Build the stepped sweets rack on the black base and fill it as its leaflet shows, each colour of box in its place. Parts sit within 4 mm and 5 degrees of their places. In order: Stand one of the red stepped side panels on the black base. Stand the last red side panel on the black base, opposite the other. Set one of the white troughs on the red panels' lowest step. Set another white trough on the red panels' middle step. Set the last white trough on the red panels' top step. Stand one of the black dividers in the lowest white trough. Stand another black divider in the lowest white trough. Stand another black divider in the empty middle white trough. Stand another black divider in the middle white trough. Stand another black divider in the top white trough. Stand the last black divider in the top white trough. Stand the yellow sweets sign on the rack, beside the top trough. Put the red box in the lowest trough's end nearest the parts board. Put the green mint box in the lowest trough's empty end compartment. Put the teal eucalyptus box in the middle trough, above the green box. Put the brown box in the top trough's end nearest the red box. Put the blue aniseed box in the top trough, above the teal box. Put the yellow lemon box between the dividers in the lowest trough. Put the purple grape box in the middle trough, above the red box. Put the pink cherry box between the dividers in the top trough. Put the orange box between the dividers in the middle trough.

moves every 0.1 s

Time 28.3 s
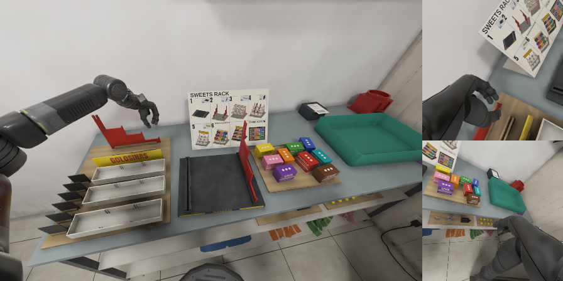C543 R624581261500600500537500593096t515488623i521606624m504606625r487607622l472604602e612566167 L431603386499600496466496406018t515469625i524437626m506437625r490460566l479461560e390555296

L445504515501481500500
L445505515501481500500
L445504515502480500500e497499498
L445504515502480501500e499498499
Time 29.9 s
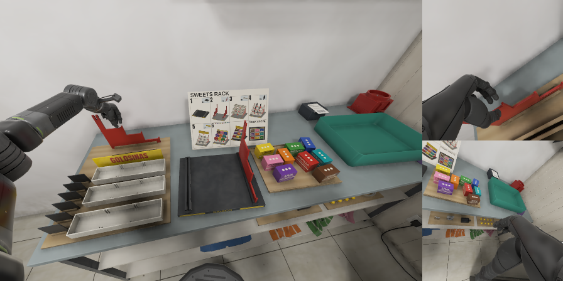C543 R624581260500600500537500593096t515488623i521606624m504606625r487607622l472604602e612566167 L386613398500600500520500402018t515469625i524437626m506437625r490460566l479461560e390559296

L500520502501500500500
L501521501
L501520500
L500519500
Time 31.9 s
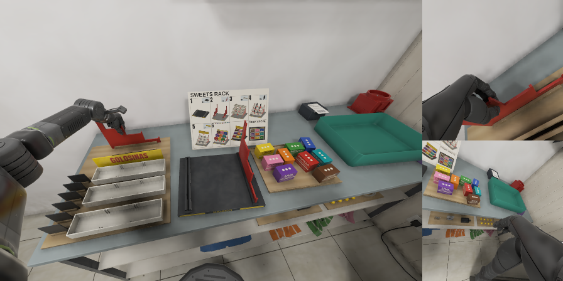C543 R624581260500600500537500593096t515488623i521606624m504606625r487607622l472604602e612566167 L386625398500600500520500402001t516462625i521446623m504446622r490460566l479461560e392565297

Lt503480493m501512493
Li499513494m501512493
hold
hold
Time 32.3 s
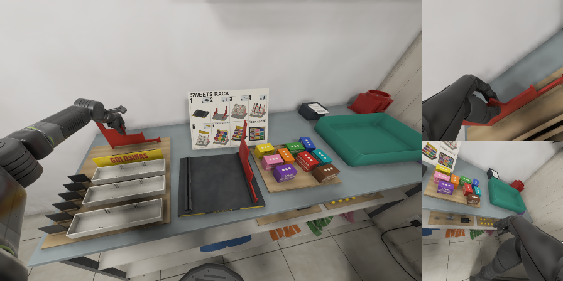C543 R624581260500600500537500593096t515488623i521606624m504606625r487607622l472604602e612566167 L386625398500600500520500402000t517463625i522448623m509448621r490460566l479461560e392565297

Lm496511492
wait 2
L500499501500505500500
L500497501500509500500
L500489501500507500500
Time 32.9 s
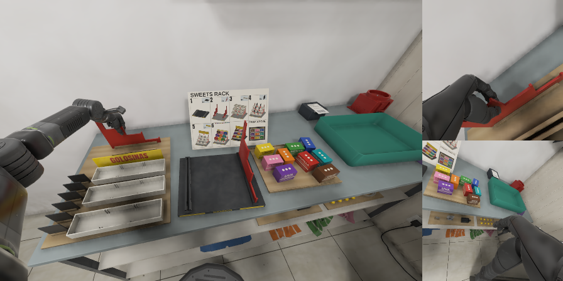C543 R624581260500600500537500593096t515488623i521606624m504606625r487607622l472604602e612566167 L386624398500600500514500401000t517463625i522448623m508448621r490460566l479461560e392565297

L500480501500503500500
L500474500
L500475500
L500484500
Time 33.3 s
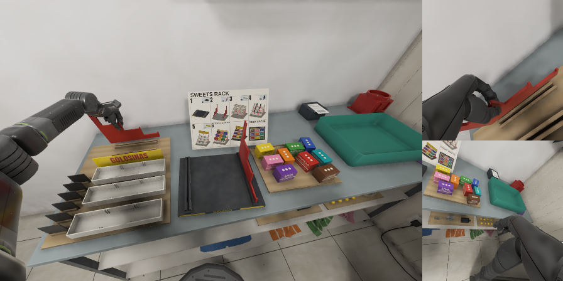C543 R624581260500600500537500593096t515488623i521606624m504606625r487607622l472604602e612566167 L386616398500600500512500401001t517464625i522448623m508449620r490460566l479461560e391562296

hold
hold
hold
L502487496e494490495
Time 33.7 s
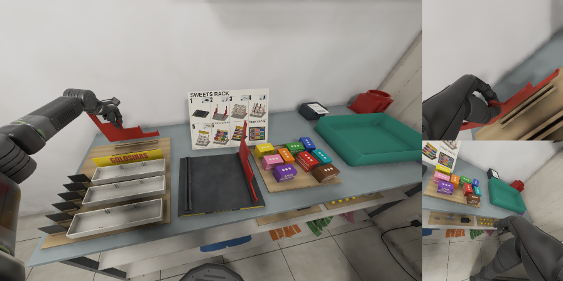C543 R624581260500600500537500593096t515488623i521606624m504606625r487607622l472604602e612566167 L386615398500600500512500401001t517464625i522448623m508449620r490460566l479461560e391561296

L505474490
L511464482500502500500
L519465478500506500500
L527472478499512501500
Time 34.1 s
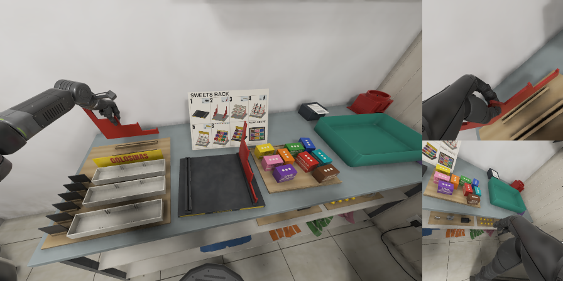C543 R624581261500600500537500593096t515488623i521606624m504606625r487607622l472604602e612566167 L390604392500600500509500400001t517464625i522448623m508449620r490460566l479461560e385556290

L532482480498517501500
L535492482497520501500
L536497484498521500500
L537499485498521500500
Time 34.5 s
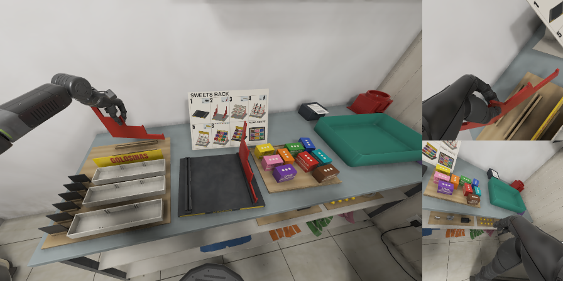C543 R624581261500600500537500593096t515488623i521606624m504606625r487607622l472604602e612566167 L403599385498600499484498401001t517464625i522448623m508449620r490460566l479461560e381555286

L537500484498521500500e499499499
L537499484498521501500e500497500
L537499484498521501500
L537499484498521500500
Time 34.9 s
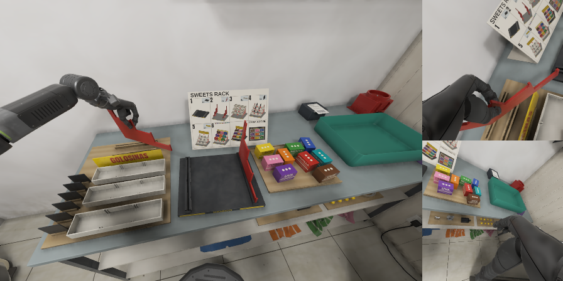C543 R624581260500600500537500593096t515488623i521606624m504606625r487607622l472604602e612566167 L417599378496600497457496410001t517464625i522448623m508449620r490460566l479461560e381554286

L538499485497521500500
L536499485497520500500
L536499485498520501500
L537500484498521501500
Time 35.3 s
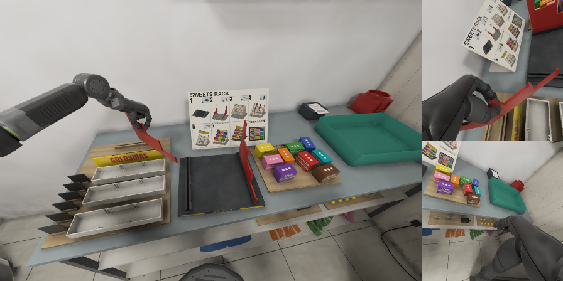C543 R624581260500600500537500593096t515488623i521606624m504606625r487607622l472604602e612566167 L432598372494600496433493426001t517464625i522448623m508449620r490460566l479461560e383555289

L537500484498521501500e509499510
L537500484498521500500e510498511
L536499484498520500500
L536499484498520501500
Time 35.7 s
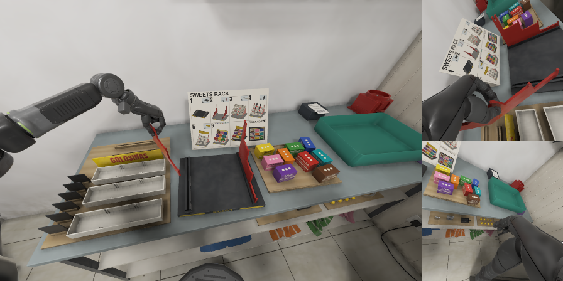C543 R624581261500600500537500593096t515488623i521606624m504606625r487607622l472604602e612566167 L446599365492600496415491448001t517464625i522448623m508449620r490460566l479461560e387555293

L537499484498521501500
L537499484498521501500
L536501484498520500500
L536505484498521500500
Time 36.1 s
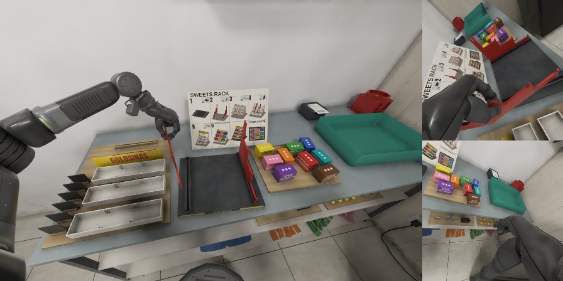C543 R624581261500600500537500593096t515488623i521606624m504606625r487607622l472604602e612566167 L461598359489599496404488474001t517464625i522448623m508449620r490460566l479461560e393556299

L534511485498520501500e520504515
L528521488498514501500e517507512
L522531490499508500500e511512507
L513534494e505513503
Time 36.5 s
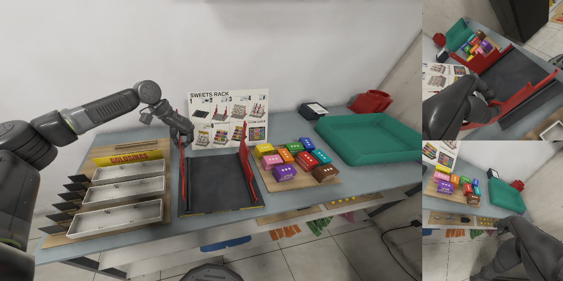C543 R624581261500600500537500593096t515488623i521606624m504606625r487607622l472604602e611566167 L472606354487599496401487494001t517464625i522448623m508449620r490460566l479461560e399559304

L506530497
L500518500500500500500
hold
hold
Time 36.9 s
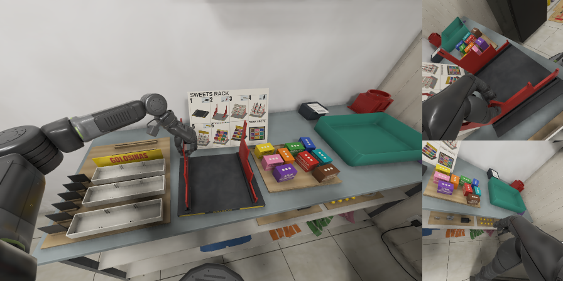C543 R624581260500600500537500593096t515488623i521606624m504606625r487607622l472604602e612566167 L474614353487599496401487495001t517464625i522448623m508449620r490460566l479461560e400562304

hold
L499502501
L499504501499500501500
L499507501
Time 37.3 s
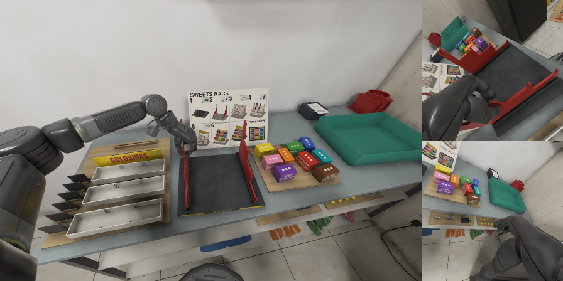C543 R624581260500600500537500593096t515488623i521606624m504606625r487607622l472604602e612566167 L474615353487599496401487495001t517464625i522448623m508449620r490460566l479461560e400562304

L499508501
L499510501
L499509501
L499507502
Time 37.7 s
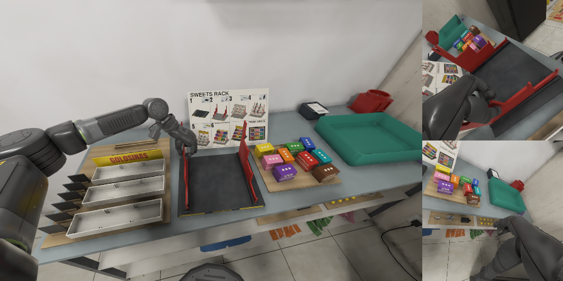C543 R624581260500600500537500593096t515488623i521606624m504606625r487607622l472604602e612566167 L474619353486599496401486496001t517464625i522448623m508449620r490460566l479461560e401564304

L499504504
L500503502502500500500
L500503499503500500500
L500504496504500500500
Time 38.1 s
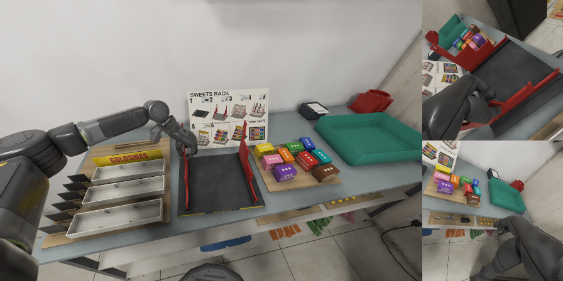C543 R624581260500600500537500593096t515488623i521606624m504606625r487607622l472604602e612566167 L474621353486599498401486495001t517464625i522448623m508449620r490460566l479461560e401565304

L499504496504500500500
L500503497
hold
hold
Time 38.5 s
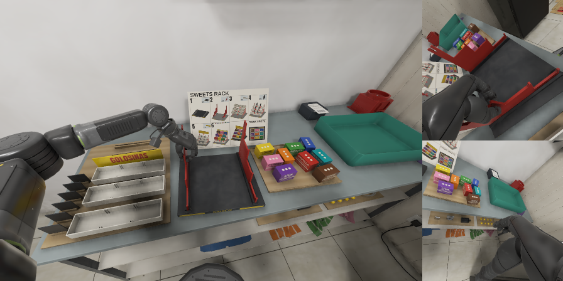C543 R624581260500600500537500593096t515488623i521606624m504606625r487607622l472604602e612566167 L474622352486599501401486495001t517464625i522448623m508449620r490460566l479461560e399565303

hold
hold
hold
L498501501
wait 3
Lt499497498i501493501m502492503
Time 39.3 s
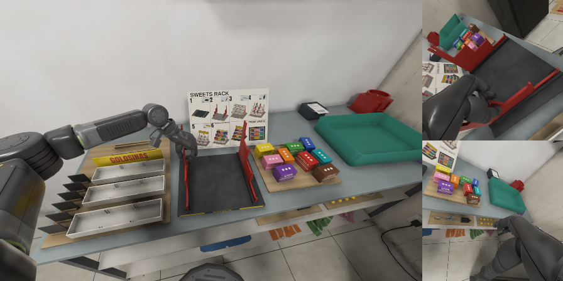C543 R624581260500600500537500593096t515488623i521606624m504606625r487607622l472604602e612566167 L474622352486599501401486495001t517464625i522448623m508449620r490460566l479461560e399565303

Lt498511499i499494500m501490503
Lt499509498i498493500m500489504
Lt499513499i498493500m500490503
Lt498507500i500492502m498495502
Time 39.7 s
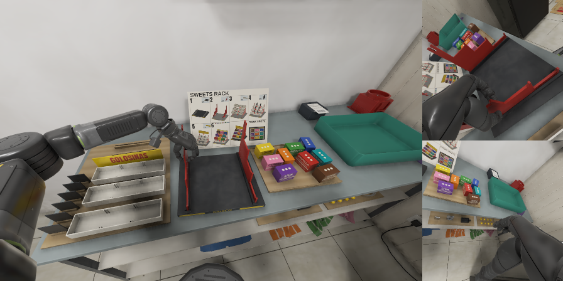C543 R624581260500600500537500593096t515488623i521606624m504606625r487607622l472604602e612566167 L474622352486599501401486495023t516475624i521439623m508435624r490460566l479461560e399565303

Lt498502500i500496502m497499501
Lt498498501
Li500501501m498502501
hold
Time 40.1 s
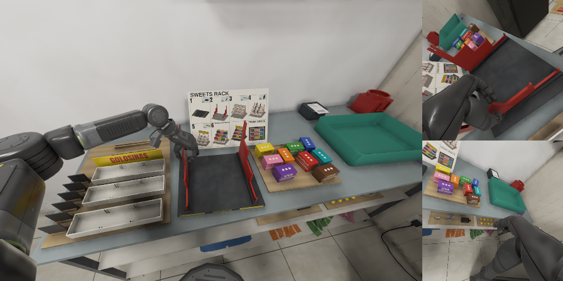C543 R624581260500600500537500593096t515488623i521606624m504606625r487607622l472604602e612566167 L474622352486599501401486495023t514474625i521436625m505436625r490460566l479461560e399565303

Lt500499500m499501500
hold
hold
hold
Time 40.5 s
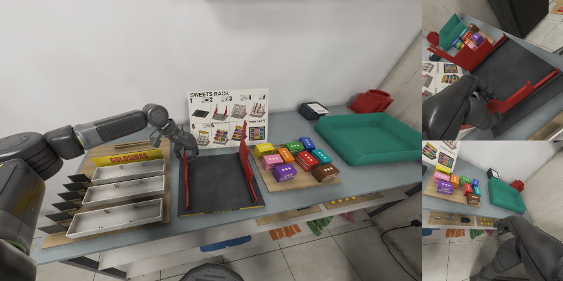C543 R624581260500600500537500593096t515488623i521606624m504606625r487607622l472604602e612566167 L474622352486599501401486495022t514474624i521437625m504437625r490460566l479461560e399565303

hold
hold
hold
L499488501
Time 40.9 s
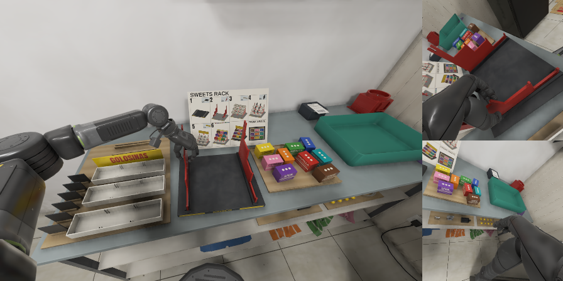C543 R624581260500600500537500593096t515488623i521606624m504606625r487607622l472604602e612566167 L474622352486599501401486495022t514474624i521437625m504437625r490460566l479461560e399565303

L499474500
L496461499
L493460497500499500500e492479496
L490470496500493499500e489484493
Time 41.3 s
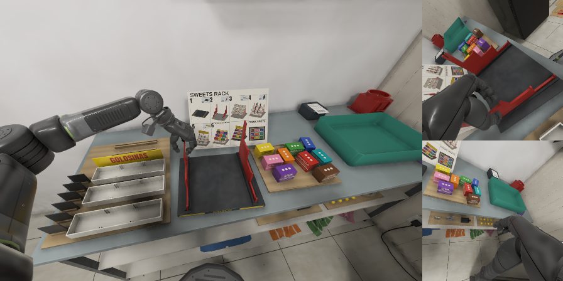C543 R624581260500600500537500593096t515488623i521606624m504606625r487607622l472604602e612566167 L472608351486599501401486493022t514474624i521437625m504437625r490460566l479461560e397560302

L489484495501487498500
L489495495501483498500
L490499495502481497500
L490500496502480497500
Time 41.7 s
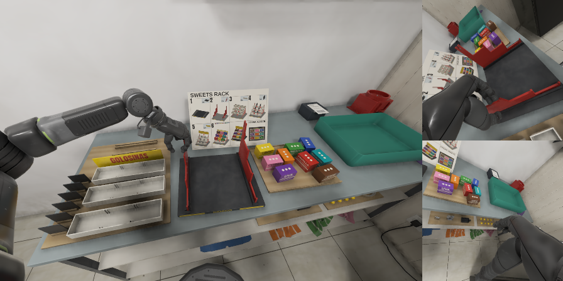C543 R624581261500600500537500593096t515488623i521606624m504606625r487607622l472604602e612566167 L469606349489599501405490470022t514474624i521437625m504437625r490460566l479461560e391558297

L490501496502479497500
L490502496502479497500
L491503496502479497500
L491503496502480497500
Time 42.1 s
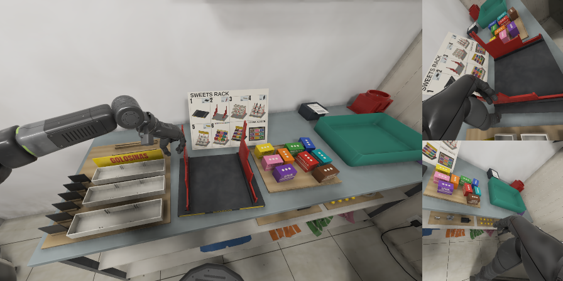C543 R624581261500600500537500593096t515488623i521606624m504606625r487607622l472604602e612566167 L465607347493600501417495444022t514474624i521437625m504437625r490460566l479461560e385558291

L491504496501480497500
L491504496501480497500
L491504496502480497500e490499488
L491504496502479497500e491499489
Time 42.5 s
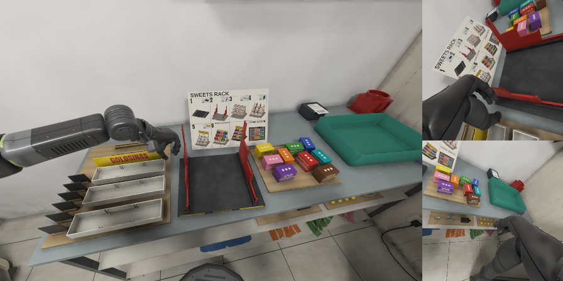C543 R624581261500600500537500593096t515488623i521606624m504606625r487607622l472604602e612566167 L462608345497600502435500424022t514474624i521437625m504437625r490460566l479461560e381558286

L491504496502479497500
L492505496502479497500
L492506497502480497500
L493506497502480497500
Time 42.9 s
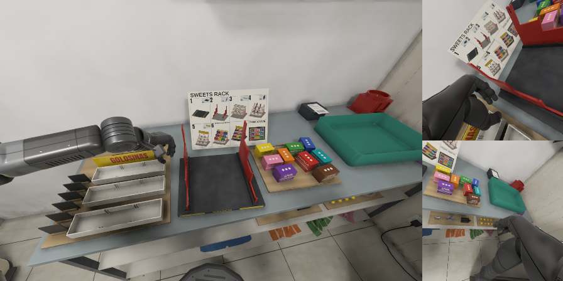C543 R624581261500600500537500593096t515488623i521606624m504606625r487607622l472604602e612566168 L459610343500600505459505409022t514474624i521437625m504437625r490460566l479461560e379559282

L493508497501480498500
L493511497501483498500
L493515497501488498500
L494519497501493499500
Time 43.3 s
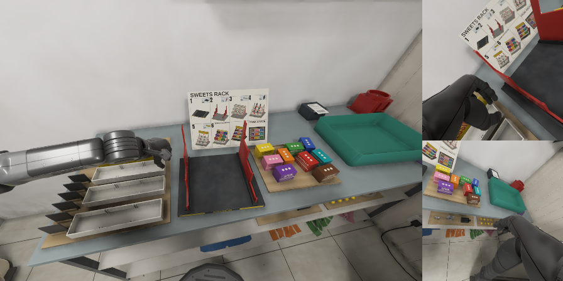C543 R624581261500600500537500593096t515488623i521606624m504606625r487607622l472604602e612566168 L456615342502600507479507402022t514474624i521437625m504437625r490460566l479461560e378562282

L495522498
L497516499
hold
hold
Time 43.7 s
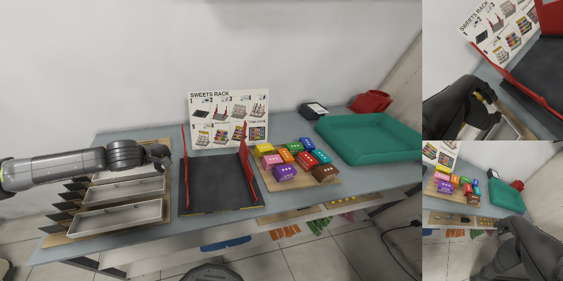C543 R624581261500600500537500593096t515488623i521606624m504606625r487607622l472604602e612566168 L455620341502600507481507402022t514474624i521437625m504437625r490460566l479461560e378565281

hold
hold
hold
L501499502
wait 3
B500500501
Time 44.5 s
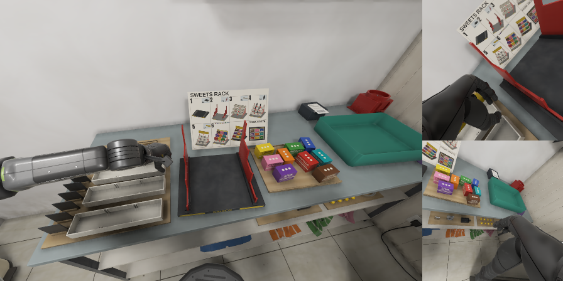C543 R624581261500600500537500593096t515488623i521606624m504606625r487607622l472604602e612566168 L456620341501600507481507402022t514474624i521437625m504437625r490460566l479461560e378565281

B498500509
B495499523
B492498539
B489497552
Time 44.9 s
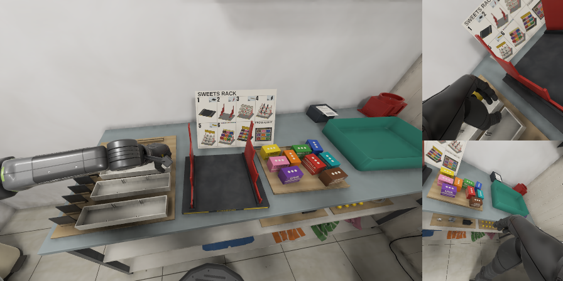C543 R624581260500600500537500593096t515488623i521606624m504606625r487607622l472604602e612566167 L456620341501600507481507402022t514474624i521437625m504437625r490460566l479461560e378565280

B486497563
B485497569
B485497571
B486496566
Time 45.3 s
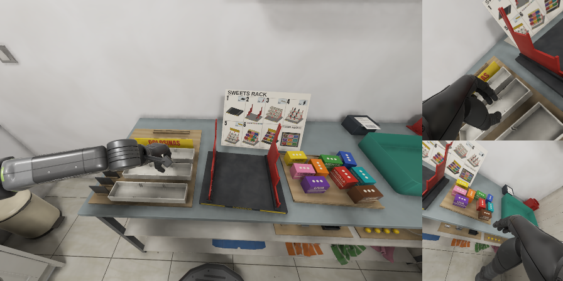C543 R624581261500600500537500593096t515488623i521606624m504606625r487607622l472604602e612566168 L456620341502600507481508402022t514474624i521437625m504437625r490460566l479461560e378565281

B487497559
B490498549
B493498533
B497499517
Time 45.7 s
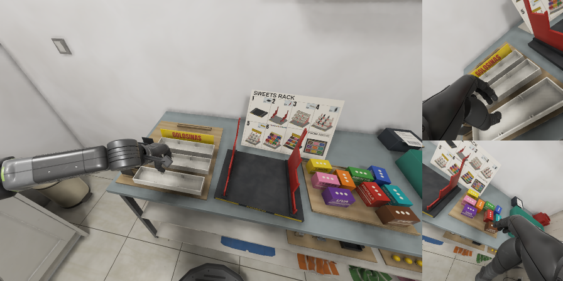C543 R624581261500600500537500593096t515488623i521606624m504606625r487607622l472604602e612565168 L456620342502600507481508402022t514474624i521437625m504437625r490460566l479461560e378565281

hold
hold
hold
hold
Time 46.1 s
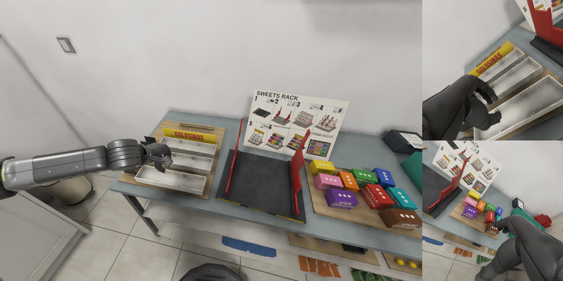C543 R624581261500600500537500593096t515488623i521606624m504606625r487607622l472604602e612565167 L456620341502600507481507402022t514474624i521437625m504437625r490460566l479461560e378565281

hold
hold
hold
L500507502t501499500i502498500m501498500
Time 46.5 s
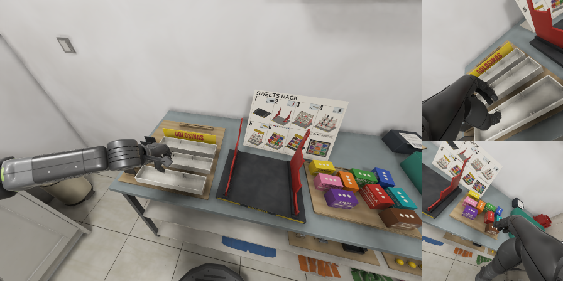C543 R624581261500600500537500593096t515488623i521606624m504606625r487607622l472604602e612566168 L456620342501600507481508402022t514474624i521437625m504437625r490460566l479461560e378565281

L501516502t501505500i503492500m502491500
L502527502t501510500i502486500m502486500
L502533503499501500500t500515500i501483500m501483500
L501530502t500517500i500482500m500483500
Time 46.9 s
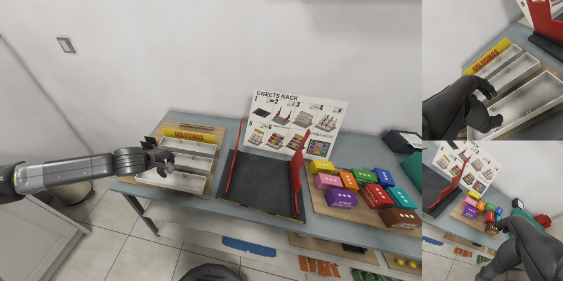C543 R624581261500600500537500593096t515488623i521606624m504606625r487607622l472604602e612566168 L456629342501600507480507402045t515483625i524423626m506423625r490460566l479461560e379569282

L500523502t500518500i500483500m500483500
L500512501i500488500
hold
Lm500498500
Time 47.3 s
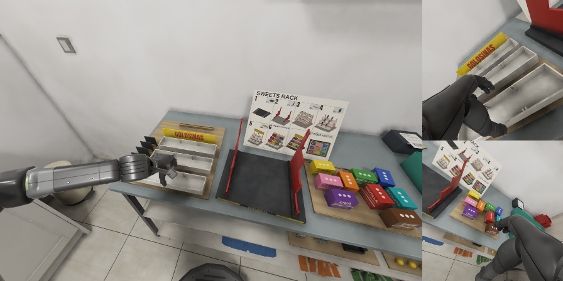C543 R624581261500600500537500593096t515488623i521606624m504606625r487607622l472604602e612566168 L456635342501600506480507402079t515500625i524406626m506406625r490460566l479461560e380571282

hold
hold
L500508501
L500515501501500500500
L500520500
